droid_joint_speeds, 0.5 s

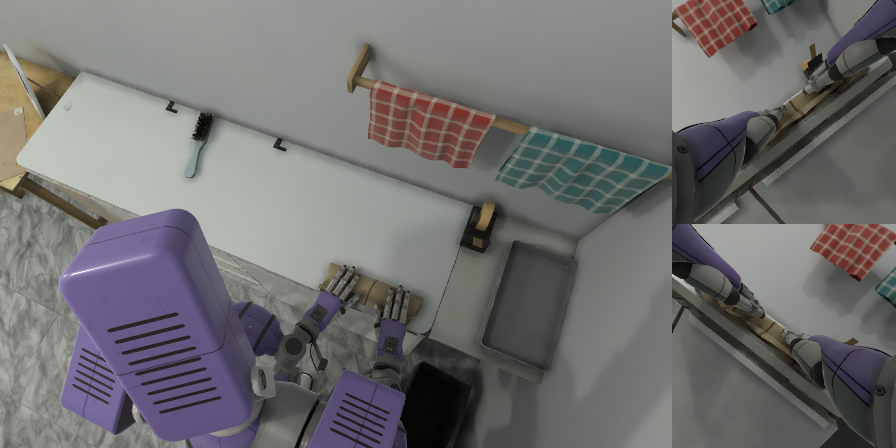R joints -19 18 -10 114 -26 -12 37, 318 -166 766, 44 8 -89, 88 14 45, 29, tips 56 104 74, 26 142 98, 4 153 102, -18 145 97. L joints 45 26 -102 105 -45 -80 101, 321 -21 766, 44 -9 -89, -88 17 -45, 29, tips 55 -104 74, 27 -143 98, 4 -153 102, -18 -144 98. Torso joints 484. Base. Camera 144 -190 1965, 30 21 -93, 39 -92 -8

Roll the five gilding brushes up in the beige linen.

[0.07, 0.03, -0.02, -0.02, 0.03, -0.04, 0.00, 0.70, 0.000, 0.000, 0.000, 0.001, 0.002, -0.003, 0.000, 0.000, 0.000, 0.000, 0.000, 0.000, 0.02, 0.00, 0.03, -0.02, 0.03, 0.04, -0.01, 0.70, 0.000, 0.000, 0.000, 0.000, 0.000, 0.000, 0.000, 0.000, 0.000, 0.000, 0.000, 0.000, 0.000, 0.000, 0.000, 0.000]
